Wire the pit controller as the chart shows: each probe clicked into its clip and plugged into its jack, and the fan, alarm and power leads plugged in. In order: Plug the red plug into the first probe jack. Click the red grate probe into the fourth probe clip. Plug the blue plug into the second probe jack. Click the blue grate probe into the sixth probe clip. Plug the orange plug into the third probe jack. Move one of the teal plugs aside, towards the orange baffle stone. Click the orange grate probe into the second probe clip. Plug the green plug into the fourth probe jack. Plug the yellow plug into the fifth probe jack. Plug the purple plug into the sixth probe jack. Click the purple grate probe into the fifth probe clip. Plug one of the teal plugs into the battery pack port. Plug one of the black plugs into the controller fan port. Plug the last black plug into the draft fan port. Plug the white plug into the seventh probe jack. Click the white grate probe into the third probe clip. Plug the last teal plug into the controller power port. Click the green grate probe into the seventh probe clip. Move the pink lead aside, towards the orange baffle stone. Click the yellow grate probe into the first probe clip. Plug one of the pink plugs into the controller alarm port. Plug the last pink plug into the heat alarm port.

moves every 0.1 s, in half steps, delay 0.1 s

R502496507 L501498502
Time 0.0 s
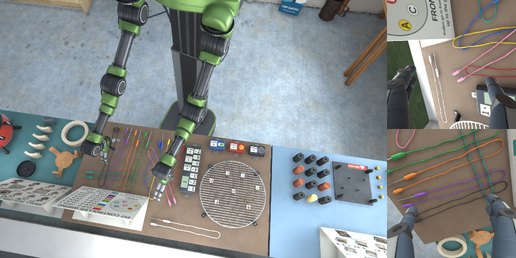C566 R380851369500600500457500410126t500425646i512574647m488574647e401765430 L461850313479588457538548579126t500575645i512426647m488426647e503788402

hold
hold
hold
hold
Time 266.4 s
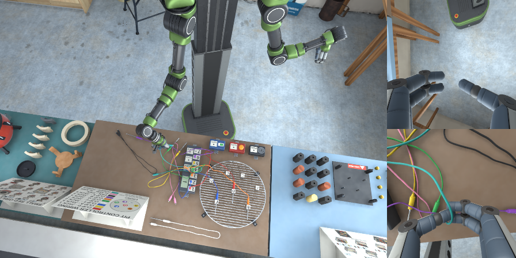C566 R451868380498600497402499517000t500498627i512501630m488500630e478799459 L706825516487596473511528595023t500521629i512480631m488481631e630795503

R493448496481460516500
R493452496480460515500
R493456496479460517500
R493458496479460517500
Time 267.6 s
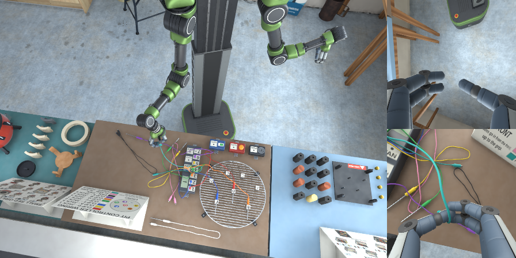C566 R448850377486593466408475469000t500498627i512501630m488500630e482800465 L706825516487596473511528595023t500521629i512480631m488481631e630795503

hold
hold
hold
hold
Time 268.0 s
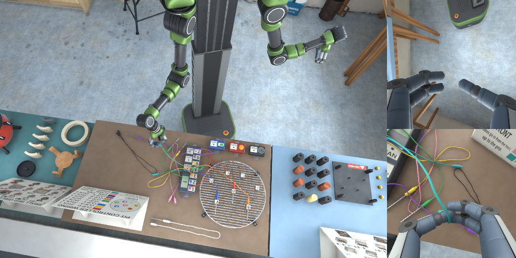C566 R448850377486593466409475468000t500498627i512501630m488500630e482800465 L706825516487596473511528595023t500521629i512480631m488481631e630795503

hold
hold
hold
hold
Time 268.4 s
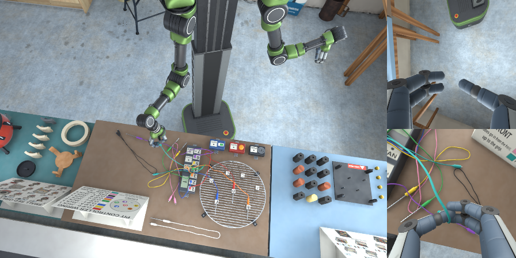C566 R448850377486593466409475468000t500498627i512501630m488500630e482800465 L706825516487596473511528595023t500521629i512480631m488481631e630795503

R492502500499494504500
R486504497498486508500
R477506494500476515500
R470510490501468519500
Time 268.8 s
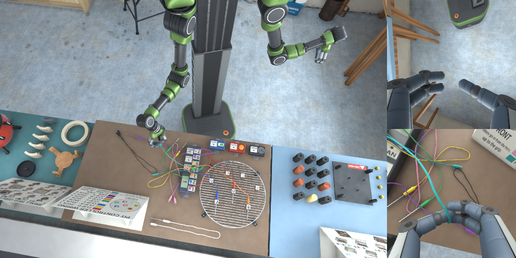C566 R448850377485593465410473466000t500498627i512501630m488500630e482800465 L706825516487596473511528595023t500521629i512480631m488481631e630795503

R464512487501462521500
R463512484500460523500
R462512486502460523500
R462514486502460523500
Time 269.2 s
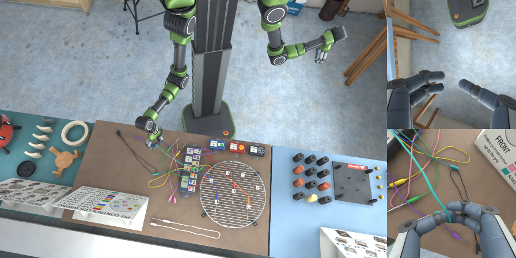C566 R443852375482591462421464450000t500498627i512501630m488500630e481799462 L706825516487596473511528595023t500521629i512480631m488481631e630795503

R467524485505460520500
R473536483511464515500
R490552483517474504500
R506562483522486493500
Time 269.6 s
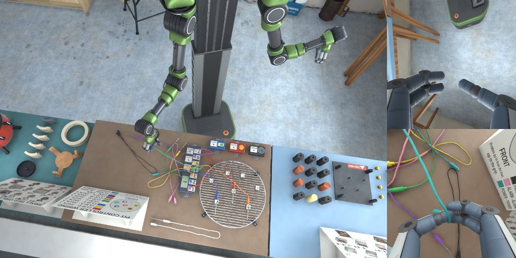C566 R438855372481590460437457435000t500498627i512501630m488500630e479799458 L706825516487596473511528595023t500521629i512480631m488481631e630795503

R525566482528494487500
R538564481531498483500
R547560479533500484500
R551556478533500484500
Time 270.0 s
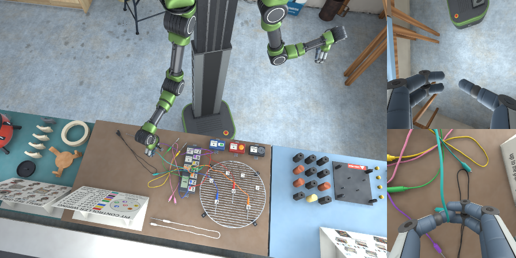C566 R440866369487595473442470424000t500498627i512501630m488500630e474795447 L706825516487596473511528595023t500521629i512480631m488481631e630795503

R551554478533500484500
R551550480531500483500
R541540484526500486500
R529526491519500490500
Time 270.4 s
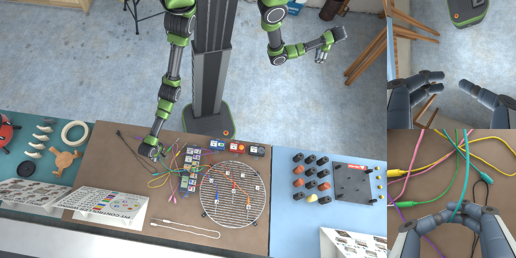C566 R449876365496599491440490420000t500498627i512501630m488500630e470788431 L706825516487596473511528595023t500521629i512480631m488481631e630795503

R517514496
R508504500505500497500
R503500503
hold
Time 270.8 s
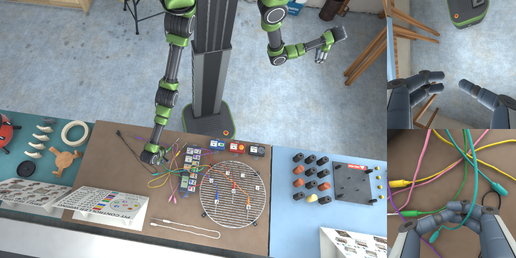C566 R453879364500600499440499420000t500498627i512501630m488500630e468780421 L706825516487596473511528595023t500521629i512480631m488481631e630795503

hold
hold
hold
hold
